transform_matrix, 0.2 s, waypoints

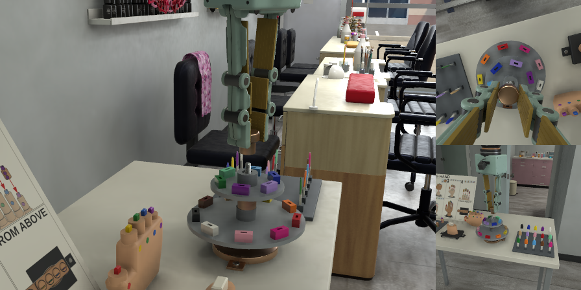R 663 -104 1039, 1 -2 -100, 38 93 -1, 32. Camera 515 586 1215, 26 -93 -28, -96 -27 2
matrix: -0.927 0.375 0.012 0.663 0.375 0.927 -0.016 -0.104 -0.018 -0.011 -1.000 1.039; gripper: 0.032

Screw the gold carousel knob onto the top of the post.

matrix: -0.931 0.365 0.004 0.661 0.365 0.931 0.000 -0.101 -0.004 0.002 -1.000 1.034; gripper: 0.000
